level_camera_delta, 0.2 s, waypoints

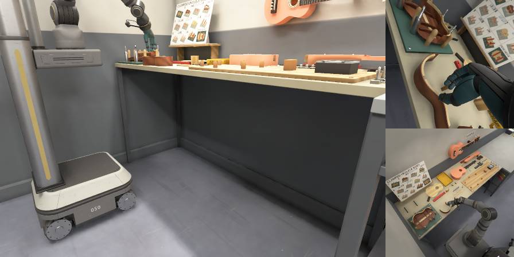R -238 -11 1345, 0 100 0, 39 0 92, 20, tips 13 23 105, 18 55 105, 3 56 105. Base. Camera 877, 0 32 95, 100 1 0

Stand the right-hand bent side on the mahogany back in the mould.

R500509500500500500499t500500500i500500500m500500500 B500500500
